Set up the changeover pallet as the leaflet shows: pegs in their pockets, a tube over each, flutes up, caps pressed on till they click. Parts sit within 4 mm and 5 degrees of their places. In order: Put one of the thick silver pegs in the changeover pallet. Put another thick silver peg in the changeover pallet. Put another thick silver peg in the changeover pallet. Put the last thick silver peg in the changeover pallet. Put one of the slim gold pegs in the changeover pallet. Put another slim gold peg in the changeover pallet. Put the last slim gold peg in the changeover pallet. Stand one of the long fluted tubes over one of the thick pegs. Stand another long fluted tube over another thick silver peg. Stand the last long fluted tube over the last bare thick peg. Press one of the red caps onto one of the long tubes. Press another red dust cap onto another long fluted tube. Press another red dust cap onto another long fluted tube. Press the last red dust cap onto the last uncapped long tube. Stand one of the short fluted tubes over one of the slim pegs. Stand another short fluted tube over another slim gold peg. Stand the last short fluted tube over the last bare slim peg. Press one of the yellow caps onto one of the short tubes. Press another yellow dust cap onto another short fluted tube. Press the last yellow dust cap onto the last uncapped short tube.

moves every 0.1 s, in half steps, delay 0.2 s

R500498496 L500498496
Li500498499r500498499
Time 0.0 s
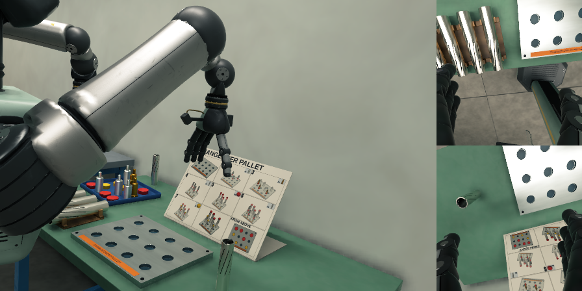C510 R499555485500600500439500579126t500425645i523574647m500574647r477574647e486483410 L399557526499600500560501420126t500576645i523426647m500426647r477426647e327477502

Li500490495r500490495
Li500486493r500486493
Li500480489r500480489
Li500485491r500485491
Li500487491r500487491
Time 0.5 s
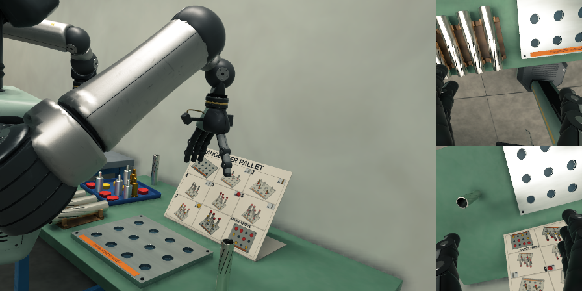C510 R500555485500600500439500579126t500425645i523574647m500574647r477574647e486483410 L399557526499600500560501420126t500576645i523412640m500426647r477412640e328477502

Li500491493r500491493
hold
hold
R500496496 L500494498
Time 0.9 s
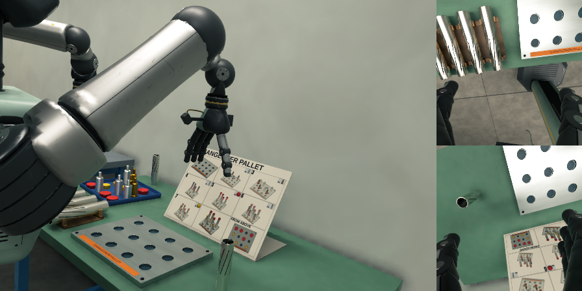C510 R500555485500600500439500579126t500425645i523574647m500574647r477574647e486483410 L399557526499600500560501420126t500576645i523399630m500426647r477399630e328477502

R500488496e498492504 L500486498e504488502
R498476496e500478504 L500476496e502476504
R498466496e500466504 L498466496e502466504
R500458496e498462504 L498456496e502460502
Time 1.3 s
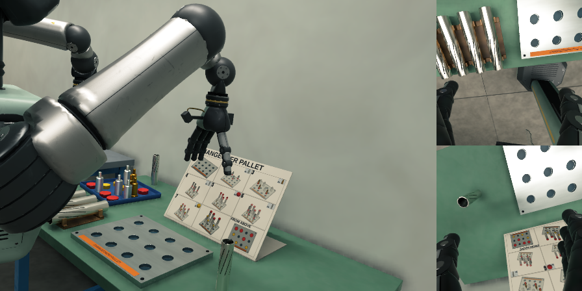C510 R500552485500600500439500579126t500425645i523574647m500574647r477574647e486480410 L399554527499600500560501420126t500576645i523398630m500426647r477398630e328475502

R500448496e492458507 L500446496e504452498
R500446496e490456507 L500446496e506452496
R500454496e494460504 L500454496e504458500
R498458498e498462504 L500458498e504460502
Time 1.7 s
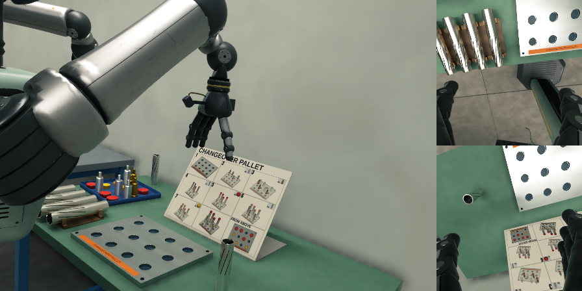C510 R500541485500600500439500579126t500425645i523574647m500574647r477574647e485471410 L398543526499600500560501420126t500576645i523398630m500426647r477398630e328465501

R498458498e498462504 L500458498e504458504
R500456496e498460504 L500456498e504456502
R500460496e500462504 L500458496e504458504
R500460496e500462504 L500460496e502460504
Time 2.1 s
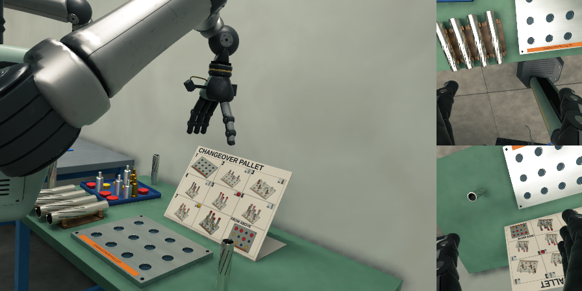C510 R500532485500600500439500579126t500425645i523574647m500574647r477574647e485462410 L399534527499600500560501420126t500576645i523398630m500426647r477398630e328455501

R500458496e498460504 L500458496e502458504
R500454496e496458504 L500454496e504456502
R498456496e498460504 L500454496e504456502
R498456496e498460504 L500454496e504458502
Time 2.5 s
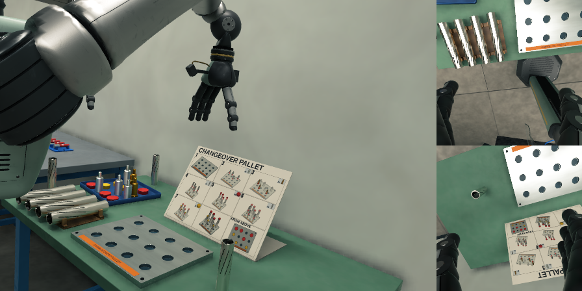C510 R500523485500600500439500579126t500425645i523574647m500574647r477574647e485452410 L399525526499600500560501420126t500576645i523398630m500426647r477398630e328446501

R500458494e498462504 L500456496e504458502
R500460496e498462504 L500460496e504460502
R500460496e498462504 L498460496e504460502
R500458496e498462504 L498458496e502460504
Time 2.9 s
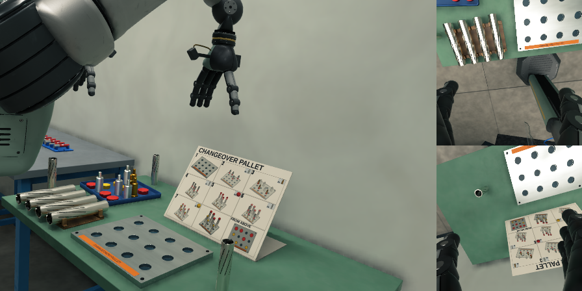C510 R500514485500600500439500579126t500425645i523574647m500574647r477574647e486443410 L399516526499600500560501420126t500576645i523398630m500426647r477398630e328437501

R498464496e504464504 L500464496e502462506
R498476496e506472504 L500476496e503470508
R500488494e502488504 L500488496e504484506
hold
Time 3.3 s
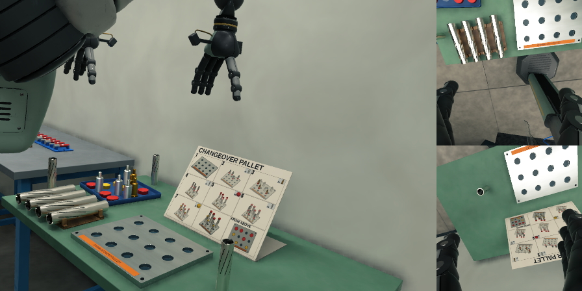C510 R499506485500600500439500579126t500425645i523574647m500574647r477574647e486435410 L398508526499600500560501420126t500576645i523398630m500426647r477398630e327429502

hold
hold
hold
L498496496
R500498496 B501503500
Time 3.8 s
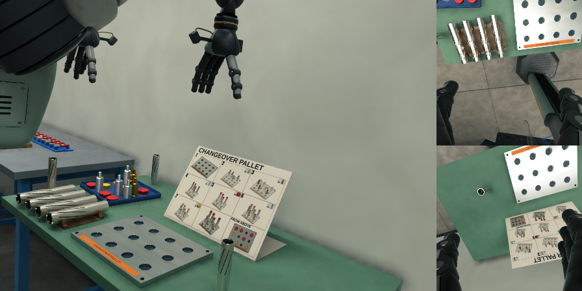C510 R500506485500600500439500579126t500425645i523574647m500574647r477574647e487435410 L399508526499600500560501420126t500576645i523398630m500426647r477398630e327429502

B503511498
B507521496
B510531495
B513539494
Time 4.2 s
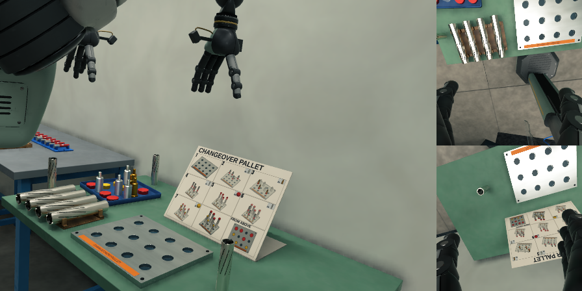C510 R499506486500600500439500579126t500425645i523574647m500574647r477574647e485435414 L398507528499600501560501420126t500576645i523398630m500426647r477398630e326429507

B515546493
B517552492
B518555491
B519555491
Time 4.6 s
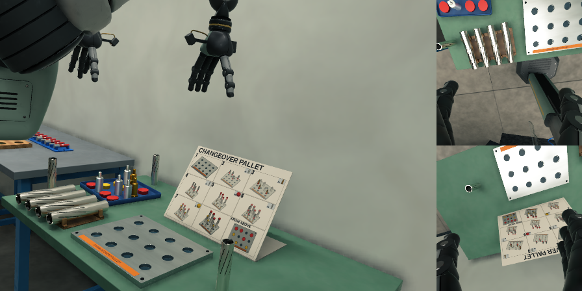C510 R495506503500600500441500581126t500425645i523574647m500574647r477574647e478435432 L395508547499600500558501419126t500576645i523398630m500426647r477398630e322429528

B518554491
B517552492
B515546493
B513539494
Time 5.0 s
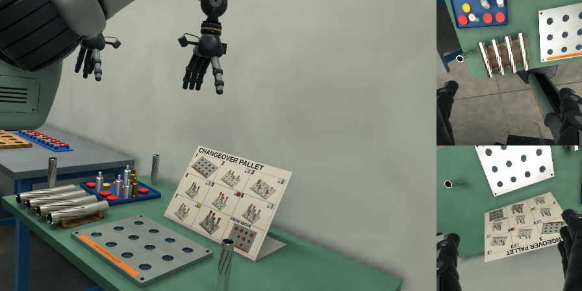C510 R489506525500600500443500582126t500425645i523574647m500574647r477574647e472435453 L390508572499600500556501417126t500576645i523398630m500426647r477398630e318429554

B510531495
B507522496
B504512498
hold
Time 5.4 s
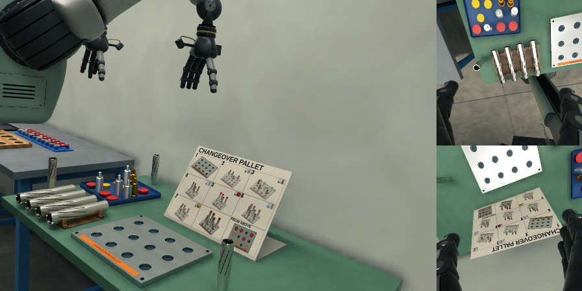C510 R486506540500600499444501583126t500425645i523574647m500574647r477574647e468434465 L388508588499600500555500416126t500576645i523398630m500426647r477398630e315428569

hold
hold
hold
hold
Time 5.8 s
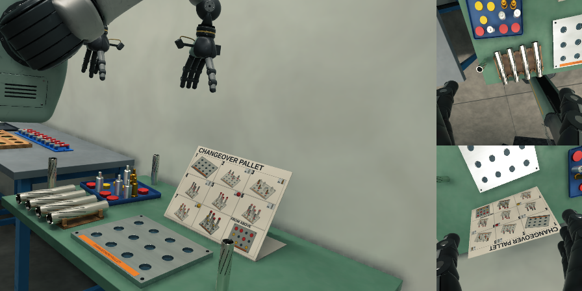C510 R486506540500600500445500583126t500425645i523574647m500574647r477574647e468434466 L388508589499600500554501416126t500576645i523398630m500426647r477398630e315428570

hold
hold
hold
hold
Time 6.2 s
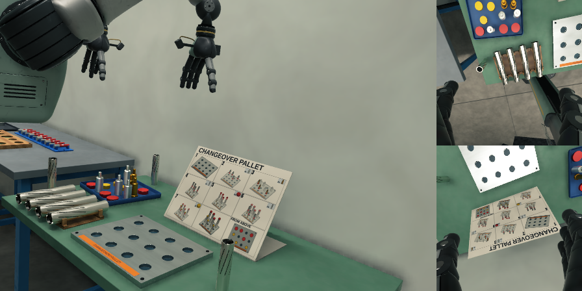C510 R485506541500600499445501583126t500425645i523574647m500574647r477574647e467435467 L388508590499600500555500416126t500576645i523398630m500426647r477398630e315429570

R511502477502500498500e509494483
R522506463504500496500e519484459
R536510442504500494500e524476434
R547514423506500494500e525472418
